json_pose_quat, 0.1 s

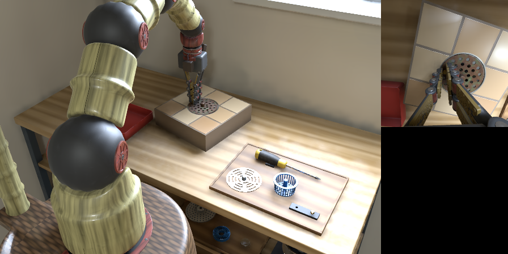R 743 285 90, 0 0 -100, 18 -98 0, 8. Base. Camera -290 -450 849, 66 48 -57, 57 -82 -3
{"arm": {"position": [0.743, 0.285, 0.090], "rotation": [0.001, 0.996, 0.091, 0.000], "gripper": 0.008}, "base": [0.000, 0.000, 0.000]}

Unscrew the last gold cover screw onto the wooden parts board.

{"arm": {"rotation": [-0.003, 0.997, 0.074, 0.001], "gripper": 0.023}}
